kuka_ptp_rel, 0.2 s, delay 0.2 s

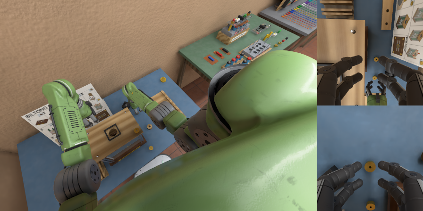R joints -8 10 38 27 154 89 -19, 541 -136 812, 0 0 -100, -100 -1 0, 28, tips 18 -22 146, 18 22 147, -18 22 146, -18 -22 147. L joints -11 -16 82 44 124 142 -43, 497 116 1052, 0 0 -100, 100 2 0, 28, tips 18 22 146, 18 -22 147, -18 -22 147, -18 22 147. Torso joints 845. Base. Camera 88 -36 1673, 39 -26 -88, -56 -83 0

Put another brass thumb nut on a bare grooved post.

R: PTP_REL {A1 -0.61, A2 2.98, A3 -4.28, A4 -1.36, A5 1.31, A6 -3.38, A7 1.92}
L: PTP_REL {A1 0.01, A2 0.06, A3 -0.05, A4 -0.03, A5 0.02, A6 -0.02, A7 0.01}
